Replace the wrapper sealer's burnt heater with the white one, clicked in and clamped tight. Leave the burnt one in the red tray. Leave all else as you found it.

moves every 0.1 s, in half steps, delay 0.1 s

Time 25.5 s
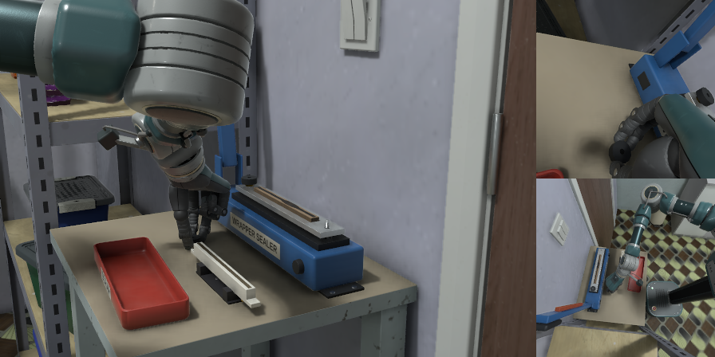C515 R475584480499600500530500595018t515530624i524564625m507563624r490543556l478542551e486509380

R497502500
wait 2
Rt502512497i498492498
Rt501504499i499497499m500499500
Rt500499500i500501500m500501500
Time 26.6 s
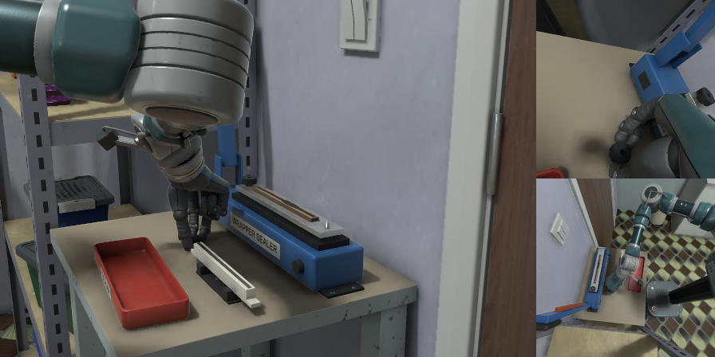C515 R475584480500600500530500595024t515527624i524566625m507566624r490543556l478542551e486509380

Rt501493500i500510500m500506501r500500505l500499504
Ri500508500r500499504l501498506
Rt500499500r500498507
Rr500499505l501500502
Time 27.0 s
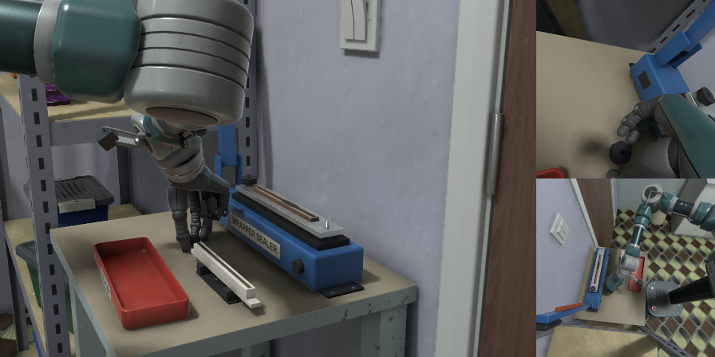C515 R475584480500600500530500595039t515520624i524576625m507572625r490541561l478540556e486509380

Rr500499504l500500502
Ri500499500r500500502
Rm499502501
Rt501506499i500498500m500498499l501499500
Rt501514497i499494499m500494498r500500497l501500498
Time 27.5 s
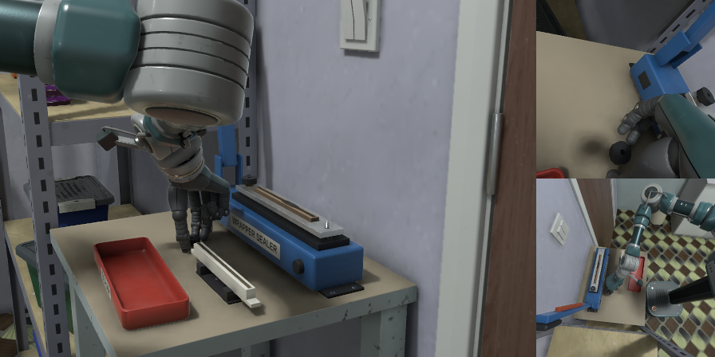C515 R475584480500600500530500595039t515521624i524576625m506572625r490540566l478540559e486509380

R498498501t501515497i499493499m500493498
R497480500t501516496i499491499m499491498r500500497l501501497
R498458501t501512497i500492499r500500497
R506434508t499487503i501501501m500505502r500500502l500500502
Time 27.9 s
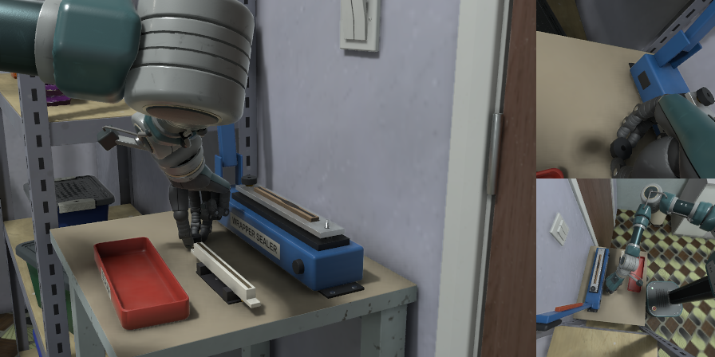C515 R475583480500600500530500595019t516534622i523570624m506566623r490540563l479540557e487508380

R518420517t499484503i501502501m501507502r500500502l500500502e504448505
R535418534t499483503m501508502e503442520
R550428550t499494501m500503501r500500502l500500501
R560448560t500502500m500499500
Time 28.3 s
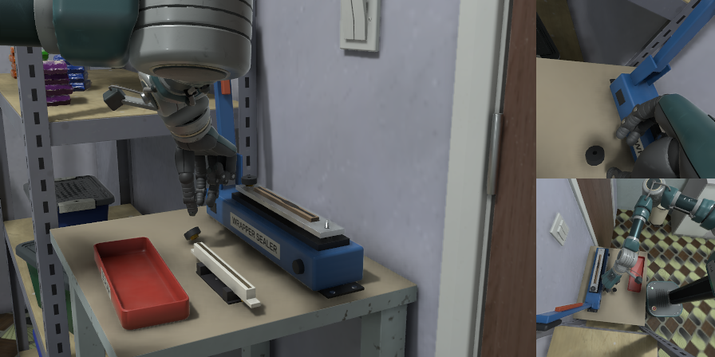C515 R480567484500600500530500595038t515519625i524571625m506573626r490540564l479540558e487496383

R564460562
R557474552l500499501
R546478545
R534488532
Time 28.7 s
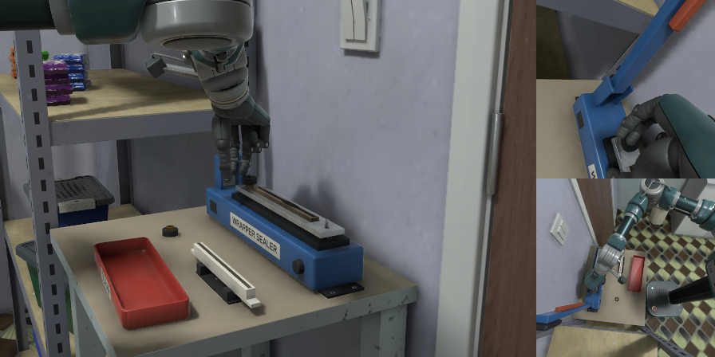C515 R493559496500600500530500595034t515522625i524571625m506571626r490540566l478539559e486494392

R521498522l501500500
R510502510
hold
hold
